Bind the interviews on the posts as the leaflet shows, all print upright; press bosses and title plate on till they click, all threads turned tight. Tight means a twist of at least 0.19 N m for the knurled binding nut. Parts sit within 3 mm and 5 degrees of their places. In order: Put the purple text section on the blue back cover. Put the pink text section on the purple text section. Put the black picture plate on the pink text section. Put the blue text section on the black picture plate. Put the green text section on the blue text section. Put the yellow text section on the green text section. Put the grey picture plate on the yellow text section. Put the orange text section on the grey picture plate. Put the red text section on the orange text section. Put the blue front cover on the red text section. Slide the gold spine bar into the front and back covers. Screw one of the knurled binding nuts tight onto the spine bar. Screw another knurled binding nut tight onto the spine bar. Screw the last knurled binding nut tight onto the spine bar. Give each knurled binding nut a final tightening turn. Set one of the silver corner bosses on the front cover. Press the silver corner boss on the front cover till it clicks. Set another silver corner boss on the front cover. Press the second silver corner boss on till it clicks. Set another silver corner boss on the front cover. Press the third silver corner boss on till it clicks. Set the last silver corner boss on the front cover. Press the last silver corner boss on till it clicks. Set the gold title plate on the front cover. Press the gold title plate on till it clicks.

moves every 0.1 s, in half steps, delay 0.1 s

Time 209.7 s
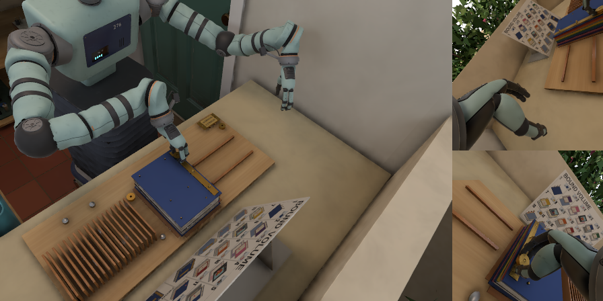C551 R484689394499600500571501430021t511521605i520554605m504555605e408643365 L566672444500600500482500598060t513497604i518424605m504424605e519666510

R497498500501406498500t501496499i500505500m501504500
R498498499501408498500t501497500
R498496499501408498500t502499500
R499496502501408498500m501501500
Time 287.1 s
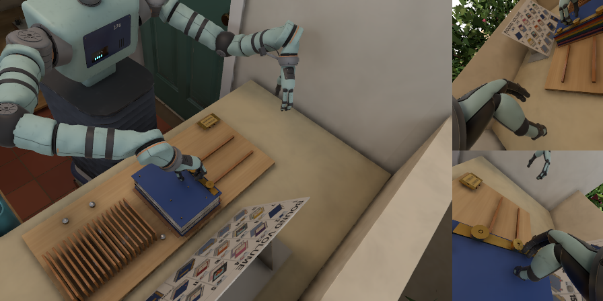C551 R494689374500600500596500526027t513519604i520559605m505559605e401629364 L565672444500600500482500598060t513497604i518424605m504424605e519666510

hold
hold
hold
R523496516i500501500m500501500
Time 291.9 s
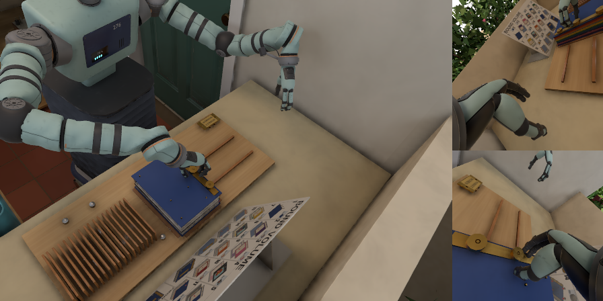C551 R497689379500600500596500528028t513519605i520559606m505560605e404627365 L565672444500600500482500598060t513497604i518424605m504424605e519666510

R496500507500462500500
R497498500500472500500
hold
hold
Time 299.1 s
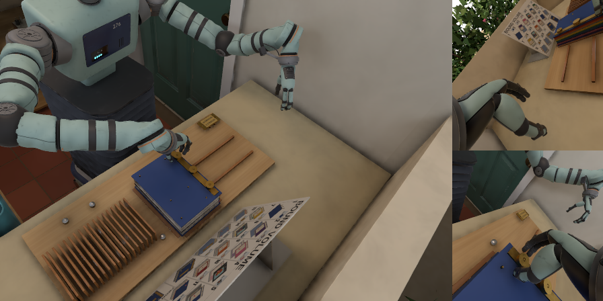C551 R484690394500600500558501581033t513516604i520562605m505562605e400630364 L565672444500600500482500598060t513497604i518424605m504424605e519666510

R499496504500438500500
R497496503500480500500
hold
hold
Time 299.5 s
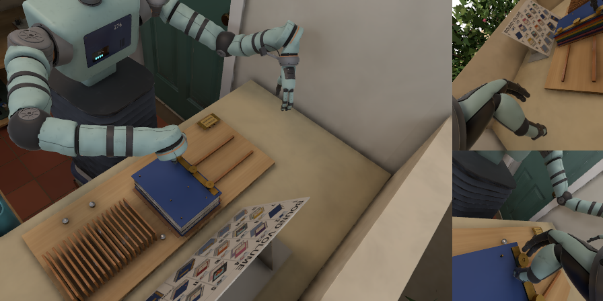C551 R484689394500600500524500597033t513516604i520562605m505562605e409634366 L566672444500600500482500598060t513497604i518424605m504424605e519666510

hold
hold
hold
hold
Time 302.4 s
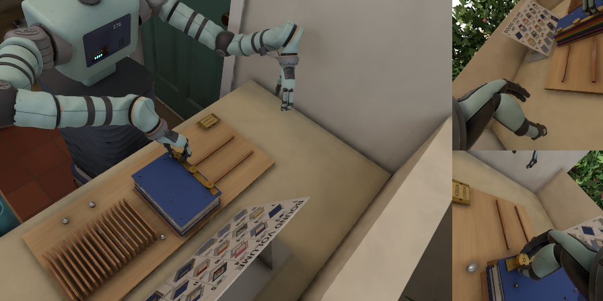C551 R484689394500600500598500482015t508525604i520553605m505553605e400617366 L566672444500600500482500598060t513497604i518424605m504424605e519666510

Rt513523491
Rt514521492
hold
R500496503500504500500t515520493i498490496m499491496
R500496503500508500500
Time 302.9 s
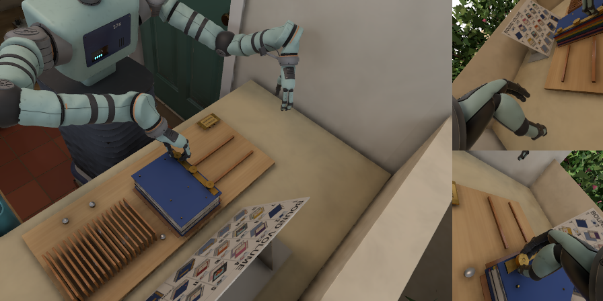C551 R484689394501600500596499473015t508525604i520552605m506553605e401617366 L565672444500600500482500598060t513497604i518424605m504424605e519666510

R497496503500512500500
R497496503500514500500t516521492m499491496
R499496504499516502500t516522491i498488496m499490496
R499496504499516502500t516524490i498486495
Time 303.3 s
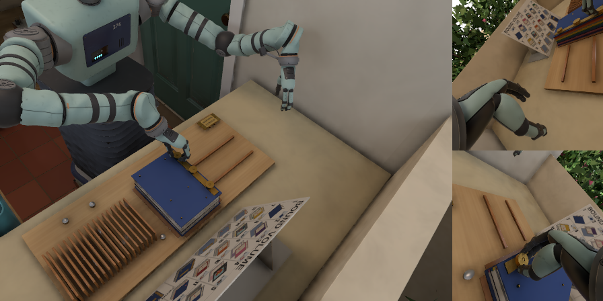C551 R484689394501600500594499467015t508525604i520553605m505552604e402617367 L565672444500600500482500598060t513497604i518424605m504424605e519666510

R501496506500516500500
R501496508500514500500i498484494m500496498
R502496510500512500500t514522491
R504496511500508500500
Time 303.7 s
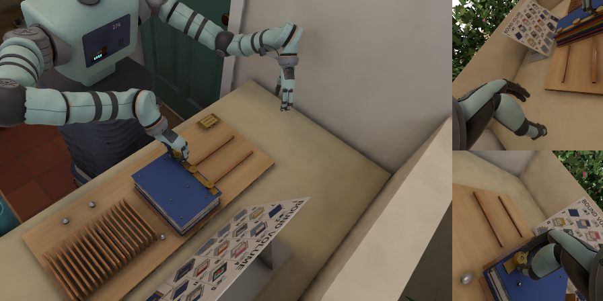C551 R484690393500600500590500456012t510526603i520554605m504548603e404616367 L565672443500600500482500598060t513497604i518424605m504424605e519666510

R502496510500504500500t514520492i497485495m500499500
Rt513519493i497486495
Rt513518494m501500500
Rt510513496i497490497
Rt504504499i499496499m500499500
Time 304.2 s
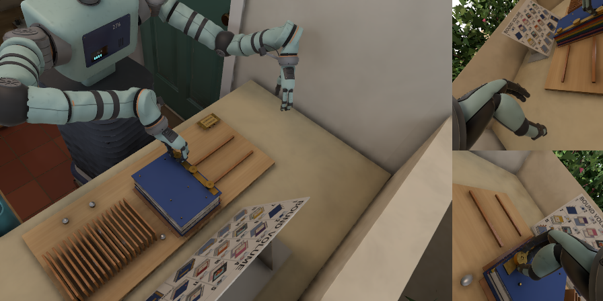C551 R484690393500600500588499453013t510526604i521554605m505548603e404616368 L565672444500600500482500598060t513497604i518424605m504424605e519666510

R501494511t501500500i501500500m499500500
Rt501499500i501501500m499501500
R501496508t502498500i501502500m500502500
Rt502498500i500502500m500502500
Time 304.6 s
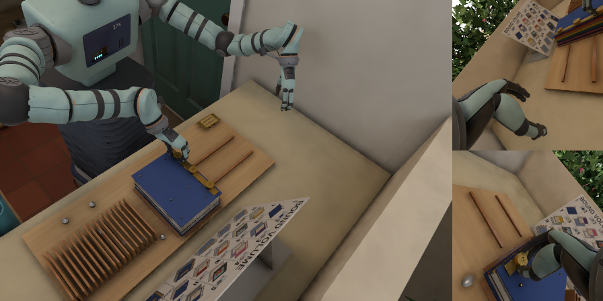C551 R484689393500600500588500453017t508523604i521555606m504550604e405616368 L565672444500600500482500598060t513497604i518424605m504424605e519666510

R499494504t503496500i500506500m500506500
R499486504t503493500i499506500m501510500
R499478502t503494500m501511500
R504478495500492500500t502497501m501507501
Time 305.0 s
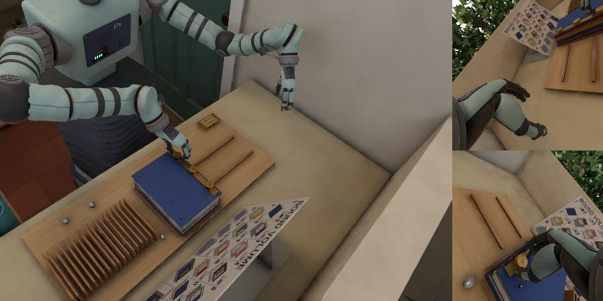C551 R484688394500600500588500453029t511518604i521561606m504558604e405615368 L566672444500600500482500598060t513497604i518424605m504424605e519666510

R511484486500484500500m501502501e494496501
R527490470502468501500
R541492459502452501500
R545494452500446500500
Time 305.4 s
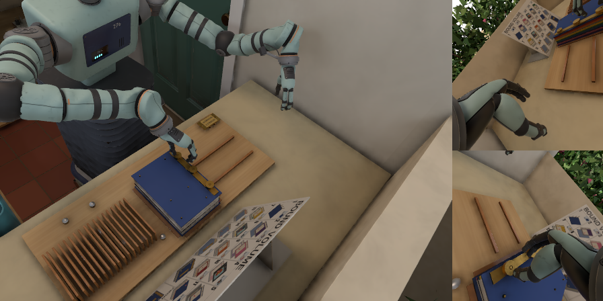C551 R489685390499600500596501470034t512516605i520562605m505562605e403614368 L565672444500600500482500598060t513497604i518424605m504424605e519666510

R545494452498446499500
R548496451498446499500
R548496451500446497500
R547500453500446497500
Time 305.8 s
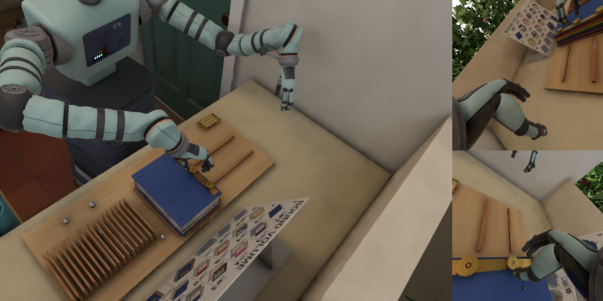C551 R500684378499600500599501511033t512516605i520562605m506562605e406620367 L565672444500600500482500598060t513497604i518424605m504424605e519666510

R544504456498448499500
R531508469500460497500
R516512484500476497500
R505514494498490499500
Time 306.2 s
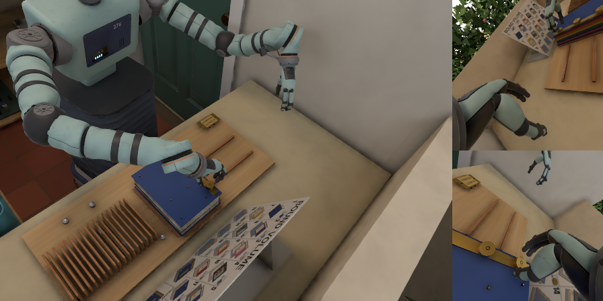C551 R508686370500600501590500544033t512516605i520562605m506562605e416634369 L566673444500600500482500598060t513497604i518424605m504424605e519666510

R498512499
R496508502498496499500
R497502503498492499500
R499498502
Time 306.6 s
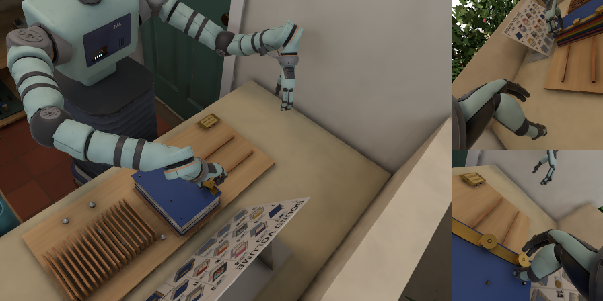C551 R509689369500600500588500548033t512516605i520562605m506562605e418637370 L565672444500600500482500598060t513497604i518424605m504424605e519666510

hold
hold
R497496503t500505500i500497500m500497500
R499496504t500507500i500494500m500492500
R499496504500498500500m500495500
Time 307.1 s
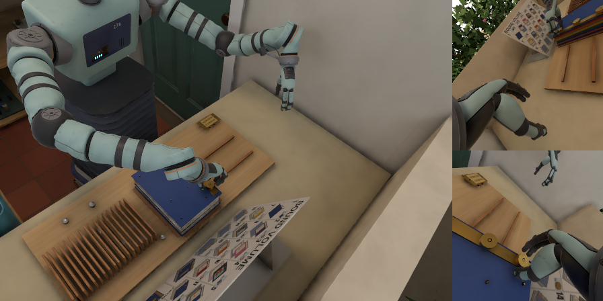C551 R509689370500600500587500549030t513518605i520561606m506561605e418637370 L565672444500600500482500598060t513497604i518424605m504424605e519666510

R499498502500502500500t500506500i500494500m500495500
R499498502500524500500t500501500i500494500m500495500
R499496502500544500500t501507498i499497499m500497499
R497496503500552500500t501516495i499495498m499494497e488460495
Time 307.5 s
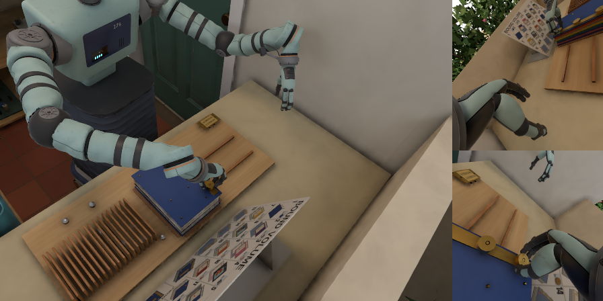C551 R509689369500600500592500538020t512521605i520554606m506554605e417636370 L565672444500600500482500598060t513497604i518424605m504424605e519666510

R497496503500552500500t503525490i498492496m499491495
R499494502500544500500t503525490i499490496m499490495
R499494502500536500500t505525491i498489497m500489496
R499494502498534499500t506524491i498488496
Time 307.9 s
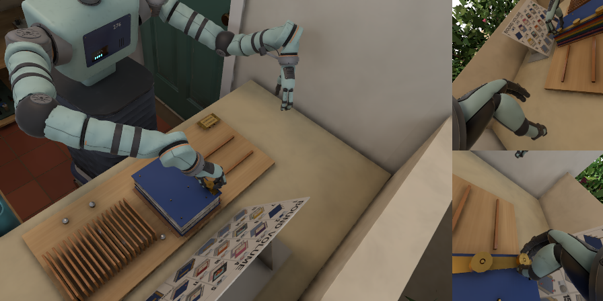C551 R509690370500600500600500503016t510525604i521554605m505553604e415627369 L565672444500600500482500598060t513497604i518424605m504424605e519666510

R500494500498534499500
R500494503500532500500t507521492i498489496m499491496
R499494504500532500500t508524491i498489496m499491496
R500494503500534500500e523476519
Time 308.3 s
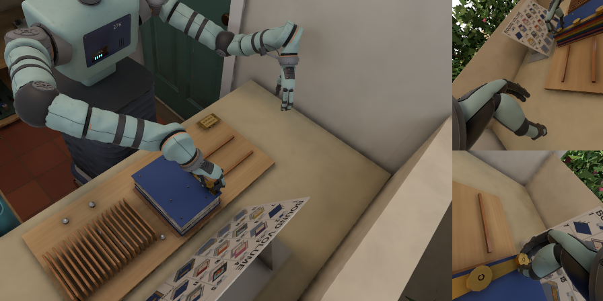C551 R509690369500600500598500479015t508525604i520553605m505552604e416620371 L565672444500600500482500598060t513497604i518424605m504424605e519666510

R500494503500534500500t510524491
R499494504500534500500
R499496504499530502500
R499494504499518502500t513523491
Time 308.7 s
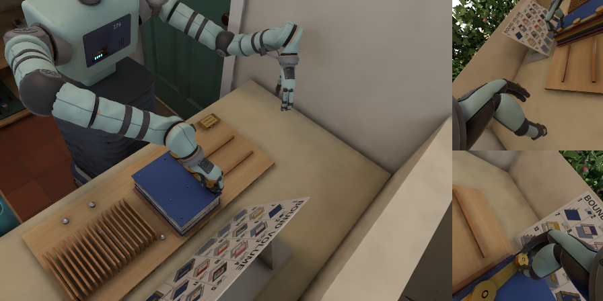C551 R509690369500600500589500455013t506526603i521553604m504551604e419615375 L565672444500600500482500598060t513497604i518424605m504424605e519666510

R501494506t513521492m500494497
R501494506500502500500
Rt514520493m500495498
Rt515519493
R501494506500502500500
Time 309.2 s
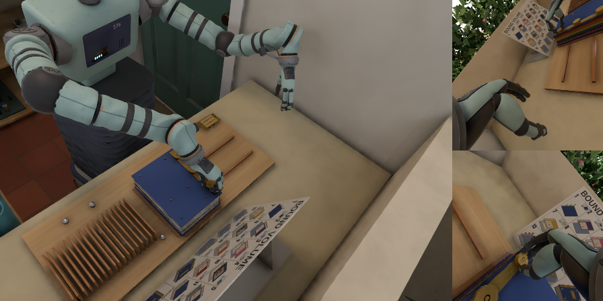C551 R509690369500600500587500450013t507526604i521553605m504550604e420614376 L565672444500600500482500598060t513497604i518424605m504424605e519666510

R501496506500506500500t515518493i497490497m500496498
R501496506500512500500t515518494i497491497
R501494506499514502500t515517494i497490497
R502494504499514502500
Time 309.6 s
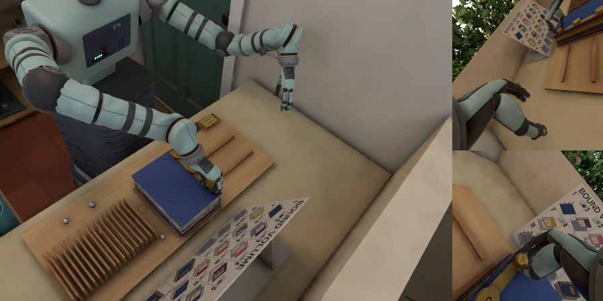C551 R509690369500600500584500446013t508526604i520554605m504550603e421614376 L565672444500600500482500598060t513497604i518424605m504424605e519666510

R502494507500514500500m500499500
R502494510500514500500t514518493i498488496
R504496511500514500500
R505496509500514500500
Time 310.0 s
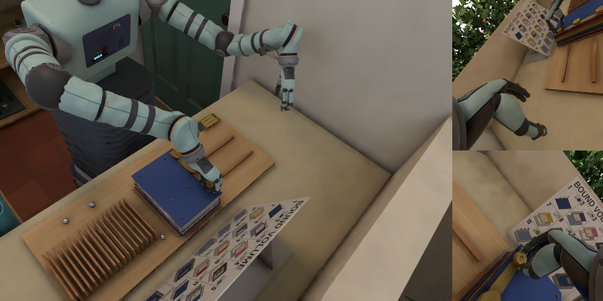C551 R508690368500600499578499437011t509527604i519554605m504548603e422613377 L565672444500600500482500598060t513497604i518424605m504424605e519666510

hold
Ri499489496m500497499
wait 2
R504494511t507509498i499495499m500500499
Rt499500500i499500500m500501500
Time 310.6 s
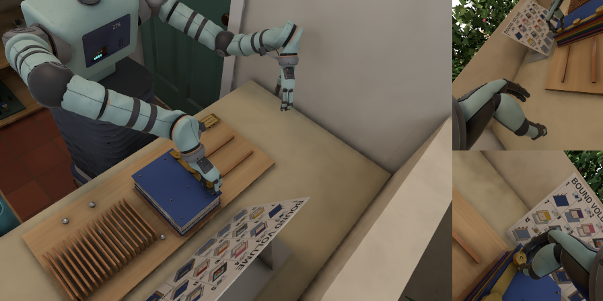C551 R508690368500600499575499434010t509527604i520553605m504547602e423612378 L565672444500600500482500598060t513497604i518424605m504424605e519666510

Rt500499500i499501500m500502500
Rt502498500i500502500m500502501
Rt503498500i500502500m500503500
R498494506t504498500i500503500m500503500
